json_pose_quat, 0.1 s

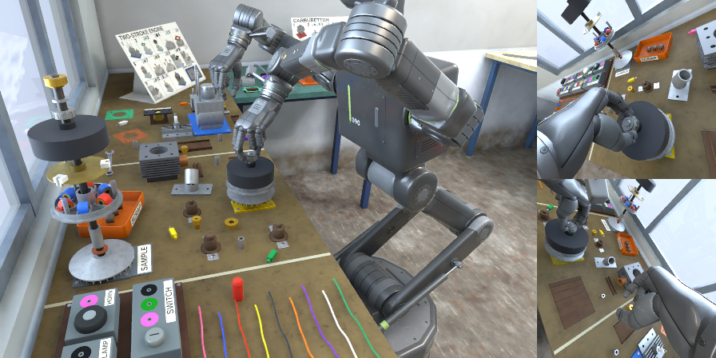R 394 -282 205, 0 1 -100, 91 42 0, 11, tips 15 28 124, 15 65 125, 6 43 74, -10 40 66, -21 39 59. L 439 -26 136, 0 0 -100, -94 -34 0, 25, tips 15 -26 124, 24 -65 125, 6 -67 125, -10 -42 56, -22 -41 51. Base. Camera 779 758 555, -39 -78 -50, -90 44 1
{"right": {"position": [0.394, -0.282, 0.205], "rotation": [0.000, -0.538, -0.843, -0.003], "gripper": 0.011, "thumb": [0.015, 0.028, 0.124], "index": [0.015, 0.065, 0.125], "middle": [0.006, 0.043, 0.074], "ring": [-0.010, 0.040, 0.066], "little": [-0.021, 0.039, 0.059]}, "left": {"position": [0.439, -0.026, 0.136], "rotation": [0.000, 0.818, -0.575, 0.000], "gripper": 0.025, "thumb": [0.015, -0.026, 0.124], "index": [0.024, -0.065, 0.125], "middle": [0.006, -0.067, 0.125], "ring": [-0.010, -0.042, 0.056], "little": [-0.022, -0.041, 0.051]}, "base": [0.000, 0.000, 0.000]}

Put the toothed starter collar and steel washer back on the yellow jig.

{"left": {"position": [0.439, -0.026, 0.129], "gripper": 0.010, "thumb": [0.017, -0.040, 0.121], "index": [0.023, -0.058, 0.123], "middle": [0.006, -0.060, 0.123], "ring": [-0.011, -0.042, 0.057], "little": [-0.021, -0.041, 0.052]}}
